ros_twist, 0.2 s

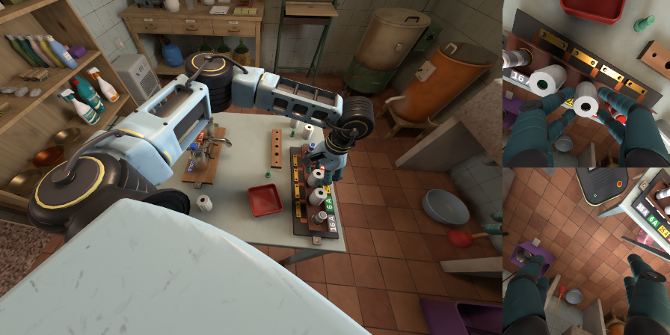R 388 -322 254, 0 0 -100, 38 93 0, 112, tips 19 -66 131, 19 66 131, -19 66 131, -19 -66 131. L 453 21 89, 0 0 -100, 53 85 0, 31, tips 19 24 131, 19 -24 131, -19 -23 131, -19 24 131. Base. Head 35 57. Camera 111 39 544, 44 31 -84, 57 -82 0

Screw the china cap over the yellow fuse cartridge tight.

right_twist: {linear: {x: 0.000, y: 0.000, z: 0.000}, angular: {x: 0.00, y: 0.00, z: 0.00}}
right_gripper: {position: 0.112}
right_thumb: {thumb_x: 0.000, thumb_y: 0.000, thumb_z: 0.000}
right_index: {index_x: 0.000, index_y: 0.000, index_z: 0.000}
right_middle: {middle_x: 0.000, middle_y: 0.000, middle_z: 0.000}
right_ring: {ring_x: 0.000, ring_y: 0.000, ring_z: 0.000}
left_twist: {linear: {x: 0.000, y: 0.000, z: 0.000}, angular: {x: 0.00, y: 0.00, z: 0.00}}
left_gripper: {position: 0.017}
left_thumb: {thumb_x: 0.000, thumb_y: -0.027, thumb_z: 0.000}
left_index: {index_x: 0.000, index_y: 0.049, index_z: 0.000}
left_middle: {middle_x: 0.000, middle_y: 0.028, middle_z: 0.000}
left_ring: {ring_x: 0.000, ring_y: -0.030, ring_z: -0.001}
cmd_vel: {linear: {x: 0.000, y: 0.000}, angular: {z: 0.00}}
head: {pan: 0.00, tilt: 0.00}
